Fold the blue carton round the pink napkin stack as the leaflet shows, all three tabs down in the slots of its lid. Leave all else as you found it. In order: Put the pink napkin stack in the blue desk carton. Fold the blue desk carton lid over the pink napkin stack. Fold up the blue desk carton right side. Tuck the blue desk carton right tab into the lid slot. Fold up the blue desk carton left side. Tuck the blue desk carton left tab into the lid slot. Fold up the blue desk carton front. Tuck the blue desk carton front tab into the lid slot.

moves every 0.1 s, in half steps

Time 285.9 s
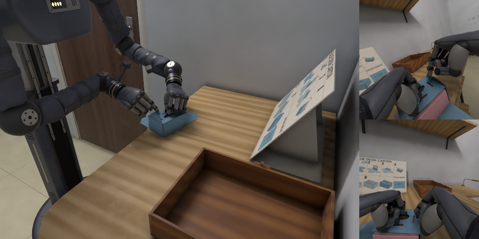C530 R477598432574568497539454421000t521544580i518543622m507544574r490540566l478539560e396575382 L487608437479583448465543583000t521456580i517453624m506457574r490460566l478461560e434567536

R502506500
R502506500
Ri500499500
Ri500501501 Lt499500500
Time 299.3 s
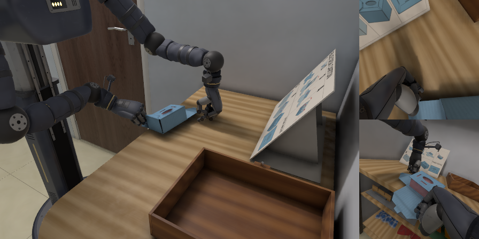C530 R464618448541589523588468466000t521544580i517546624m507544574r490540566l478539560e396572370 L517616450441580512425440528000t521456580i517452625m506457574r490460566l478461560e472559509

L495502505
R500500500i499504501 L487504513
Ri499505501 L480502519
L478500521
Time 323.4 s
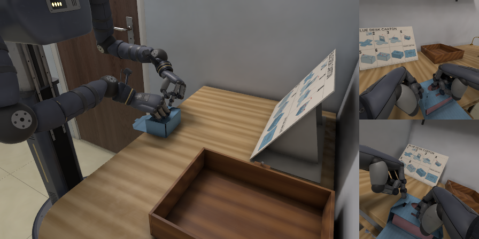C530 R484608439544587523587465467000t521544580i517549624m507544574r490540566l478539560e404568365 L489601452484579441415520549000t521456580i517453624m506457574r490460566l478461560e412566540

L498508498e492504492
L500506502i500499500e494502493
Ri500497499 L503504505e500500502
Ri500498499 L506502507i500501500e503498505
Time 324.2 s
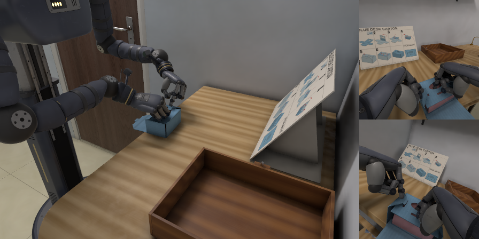C530 R484608439544587523587465467000t521544580i517548624m507544574r490540566l478539560e404568365 L489602454484579441415520549000t521456580i517453624m506457574r490460566l478461560e412565540

hold
Ri500497499
Ri501496498
Ri501494498 L502502502i500501500
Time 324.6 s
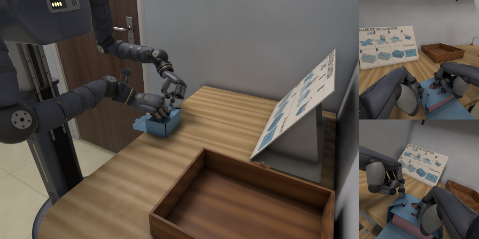C530 R484608439544587523587464467000t521544580i517547624m507544574r490540566l478539560e404568365 L489602454484579441415520549000t521456580i517452624m506457574r490460566l478461560e412565540

Ri501494497
Ri501493497 Li499500500
Ri501493497 L500502500i500499500
Ri501493497
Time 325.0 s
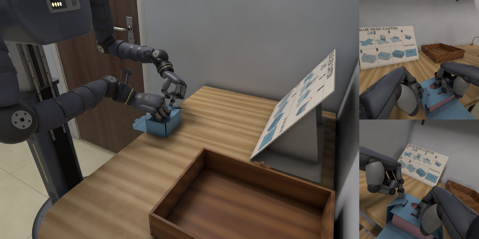C530 R484608439544587523587464467000t521544580i518544623m507544574r490540566l478539560e404568365 L489602454484579441415520549000t521456580i517453624m506457574r490460566l478461560e412565540

Ri501492497 Li500502499
Ri501493497 L500502500i500501500
Ri501493497 Li500503499
Ri501495497 Li500503499
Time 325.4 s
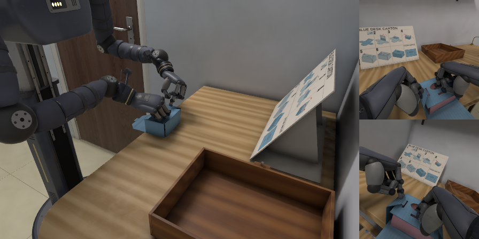C530 R484608439544587523587465467000t521544580i518541622m507544574r490540566l478539560e404568365 L489602454484579441415520549000t521456580i518454624m506457574r490460566l478461560e412565540

L500502498i500502499
Ri501497498 Li500500499
L497504497
Ri500498499 L497504497
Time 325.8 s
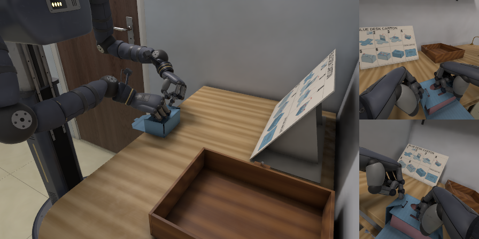C530 R484608439544587523587465467000t521544580i520540621m507544574r490540566l478539560e404568365 L489602454484579441415520549000t521456580i518455623m506457574r490460566l478461560e412566540

Ri500497499 L497504497i499497501
L499502496i500502500
L499504494i500499501
Ri500496498 L496506491i501504499
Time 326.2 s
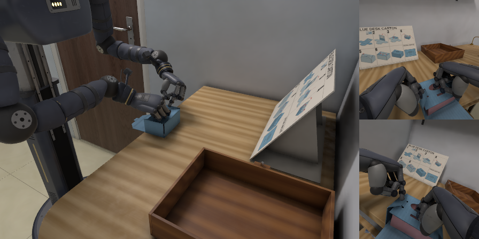C530 R484608439544587522587465467000t521544580i519540621m507544574r490540566l478539560e404568365 L489602453484579441415520549000t521456580i518456623m506457574r490460566l478461560e412566539

Ri500497498 L496508491
L496510493i500504498
L495512495i500502499
Ri500497499
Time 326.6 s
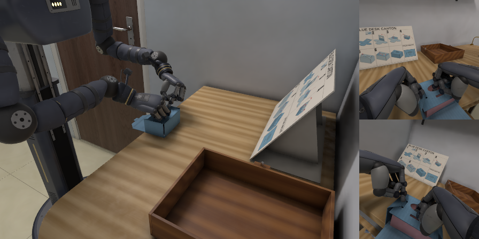C530 R484608439544587523587465467000t521544580i519540621m507544574r490540566l478539560e404568365 L489603451485579440415521549000t521456580i519459621m506457574r490460566l478461560e411566538

L496510499
L496502501
L497490505
Ri500497498 L501476506
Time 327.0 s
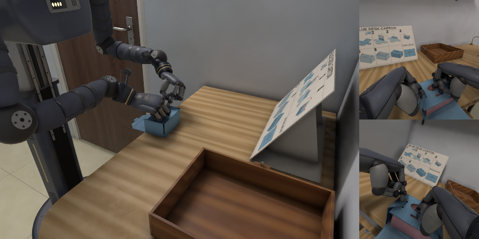C530 R484608439544587523587465467000t521544580i518540622m507544574r490540566l478539560e404568365 L488601452484579441415520549000t521456580i519460621m506457574r490460566l478461560e411566539

Ri500498499 L504466507i499496502
L503476505i499493503
Ri499500500
Li499496501
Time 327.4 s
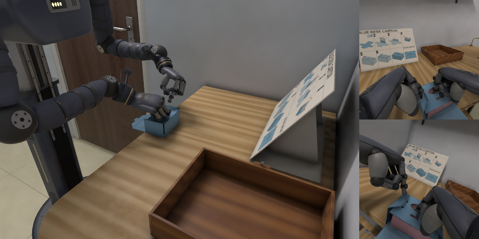C530 R484608439544587523587465467000t521544580i518541622m507544574r490540566l478539560e404568365 L489597453484579441415520549000t521456580i518453624m506457574r490460566l478461560e412565540

Ri499500500 L502500500
Ri499500500 Li500500501
Ri499500500 Li500502500
R498496500500504500500i499501500 L500500500i500501500
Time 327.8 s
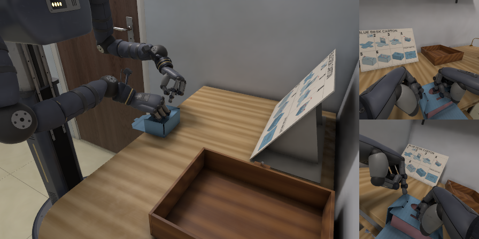C530 R484607439544587522587465466000t521544580i518542622m507544574r490540566l478539560e404568365 L489597453484579441415520549000t521456580i517453624m506457574r490460566l478461560e412566540

R494474499498512500500i498501500e501504514
R479460498493510495500e495504507 L502498498500510498500i500499500
R450460497481494486500i499502501e482498483 L503496493499534494500
R429470493471478478500i499502501e473490459 L506492490498550492500e588488526
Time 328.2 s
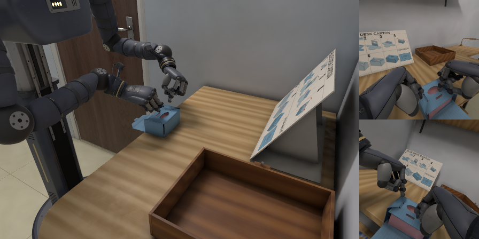C530 R476599438550585514584455471000t521544580i518545623m507544574r490540566l478539560e402569364 L489597452477579444426523563000t521456580i518454624m506457574r490460566l478461560e418564543

R420480491466468475500i499503501e470484445 L508490488496554491500
R423490494464462475500i500502501e474480446 L505490487496556491500
R433504502464462475500i500502501e482480457 L505490487496556491500
R443516512464462475500 L503494485496554491500
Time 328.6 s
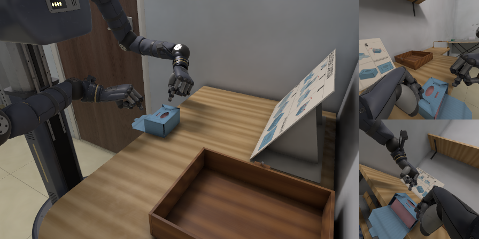C530 R461598438563577507577436508000t521544580i517548625m507544574r490540566l478539560e397565354 L490595449461580455460529587000t521456580i518455624m506457574r490460566l478461560e437563542

R451526519464462475500 L499502478496554491500
R455530520466462475500 L494508471496554491500i500498501
R455532520466462475500 L490512465498554490500
R457534520464462475500e517492492 L488516464498554490500
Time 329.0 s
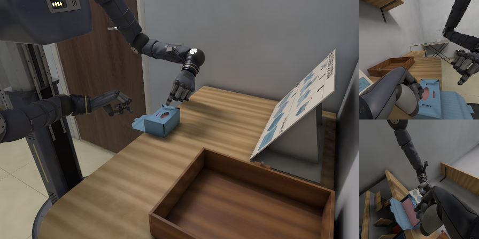C530 R451604442576565508555431547000t521544580i518547624m507544574r490540566l478539560e397563350 L488597443451582471501533594000t521456580i518453624m506457574r490460566l478461560e453563532

R463536520464462475500 L486524466498550492500
R474544520466462475500 L487532476499536494500
R486556519466462477500 L490538492499518496500
R501560514467464479500 L492538502
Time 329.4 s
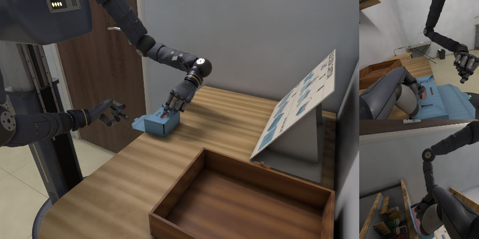C530 R447613446583554514528438573000t521544580i518547624m507544574r490540566l478539560e402562351 L485603440449584482523534591000t521456580i518452624m506457574r490460566l478461560e460564521

R516554507471470482500 L497532503
R526540496481480486500 L498522500
R532520487490490494500e533488501 Li499500500
R530496485497498503500 L498506500
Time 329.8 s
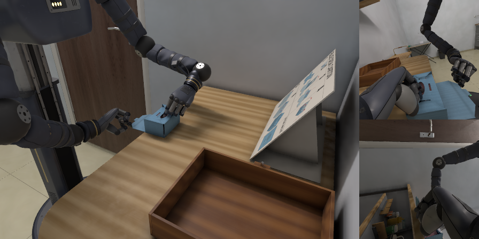C530 R453621446586547520508449585000t521544580i518547624m507544574r490540566l478539560e410560352 L485608440449584481523534591000t521456580i517453624m506457574r490460566l478461560e460564520

R517470494496504509500 Li499499500
R510454498494508511500
R512452499493510514500i499501500
R518456500491510516500
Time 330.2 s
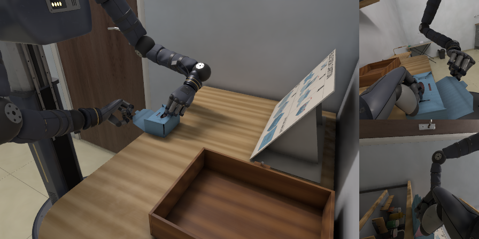C530 R455612445582556512518454587000t521544580i517546624m507544574r490540566l478539560e409557347 L485608440449584481523534591000t521456580i517454624m506457574r490460566l478461560e460564520

R525460503490510519500 Li499497501
R531464503490510521500e526486498
R536468504490512521500 Li499497501
R540474504488512521500i499503501
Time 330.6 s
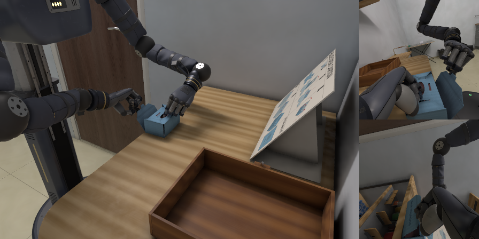C530 R462605445573568500532465588000t521544580i518545624m507544574r490540566l478539560e414554347 L485608440449584482523534591000t522456580i517452625m506457574r490460566l478461560e460564520

R542480503486512521500
R542486503487512523500i499504501
R544488503489514523500i499504501
R535490501490512519500i499504501
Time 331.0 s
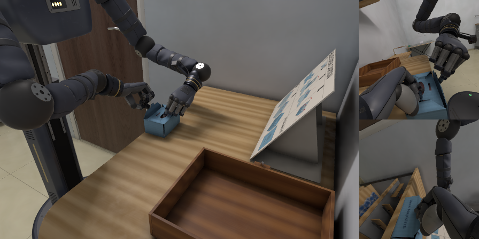C530 R471602446560579487545480587000t521544580i518546624m507544574r490540566l478539560e425551351 L485608440449584482523534591000t522456580i517452625m506457574r490460566l478461560e460564520

R518494498e529484510
Re513492501 Lt499500500
R502500498500500502500i499505502
hold
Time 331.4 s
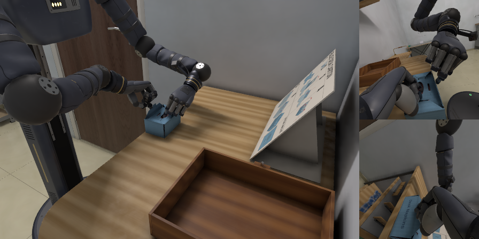C530 R472602445557581485546483587000t521544580i517547624m507544574r490540566l478539560e429549352 L485608440449584481523534591000t521456580i517451625m506457574r490460566l478461560e460565520

R502502500i499505501
R504496499
R509482496500502498500i499505502
R513470493500504498500i498508503 Li499500500
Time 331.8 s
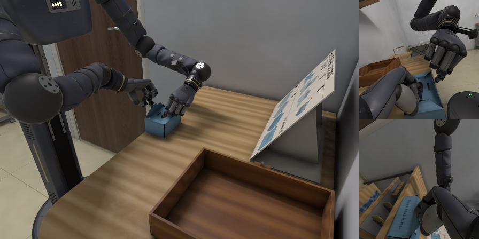C530 R473599445557580485547483587000t521544580i517550625m507544574r490540566l478539560e430548352 L485608440449584481523534591000t521455580i517451625m506457574r490460566l478461560e460565520

R512472491i499502501 Lt501501500i500501500
R512480491i499503501
R515488493i500499500
R515498493i500499500
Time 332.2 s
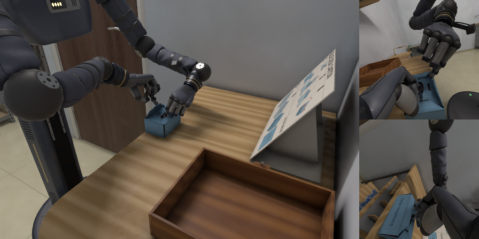C530 R475595444558580484548483586000t521544580i516552626m507544574r490540566l478539560e431546351 L485608440449584481523534591000t522456580i517452625m506457574r490460566l478461560e460565520

R513504493
R509506494i500498499
R507506494i500497499
R505504497
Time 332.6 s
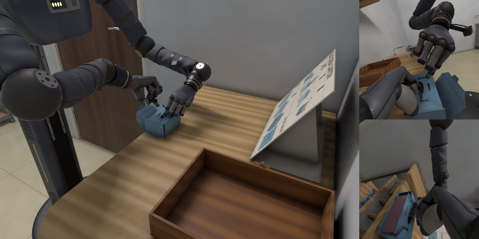C530 R477596442557580484548483586000t521544580i517547624m507544574r490540566l478539560e431545350 L485608440449584481523534591000t522456580i517452625m506457574r490460566l478461560e460565520

R504504499i500501500 Lt499499500
R502504500
R500504500
R502504500
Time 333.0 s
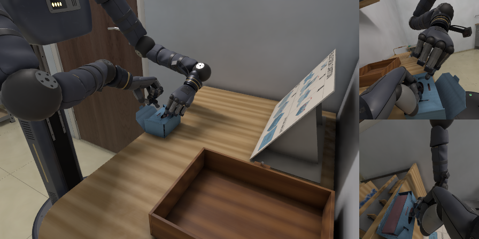C530 R478597442558580484548483586000t521544580i518546624m507544574r490540566l478539560e431545350 L485608440449584481523534591000t521455580i517452625m506457574r490460566l478461560e460565520

R502504500i500502501
R502504500
R500506500 Lt500501500
hold
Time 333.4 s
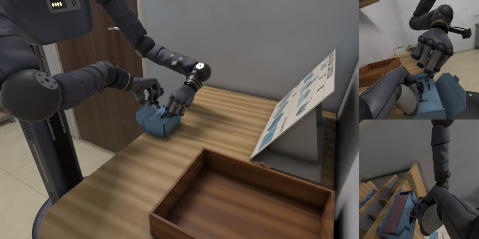C530 R478598442557580484548483586000t521544580i518548625m507544574r490540566l478539560e430546350 L485608440449584481523534591000t521456580i517452625m506457574r490460566l478461560e460565520

R500502500
hold
hold
R469490517e500506508 Lt501500500
R438482534e496520519
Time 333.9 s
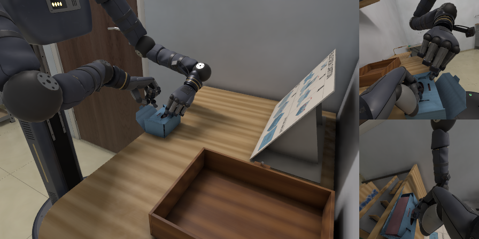C530 R473597445557580484548483586000t521544580i518548625m507544574r490540566l478539560e430546351 L485608440449584482523534591000t521456580i517452625m506457574r490460566l478461560e460564520

R428488538e489530527
R434500535500500500500e484534530
R447512528e483532526 Lt499500500
R462520521
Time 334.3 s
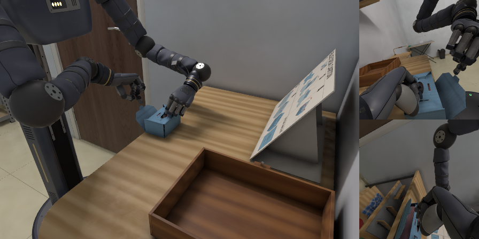C530 R460598451557580484548483586000t521544580i518548625m507544574r490540566l478539560e427553357 L485608440449584481523534591000t521456580i517452625m506457574r490460566l478461560e460564520

R484518510
R498514500
R505510497
R507508496
